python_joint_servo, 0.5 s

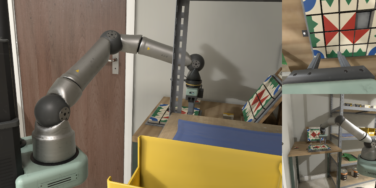R joints -28 53 -65 83 49 74 10, 618 -91 49, 0 0 -100, 78 63 0, 56. Torso joints 406. Base. Camera -231 -885 443, 56 78 -27, 82 -58 3
arm.servo_j([-0.489, 0.926, -1.126, 1.455, 0.848, 1.298, 0.178])
arm.gripper.move(0.056)
torso.move(0.406)
base.move(0.000, 0.000, 0.000)

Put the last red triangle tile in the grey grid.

arm.servo_j([-0.052, 1.102, -1.041, 0.965, 0.886, 1.455, 0.110])
torso.move(0.405)
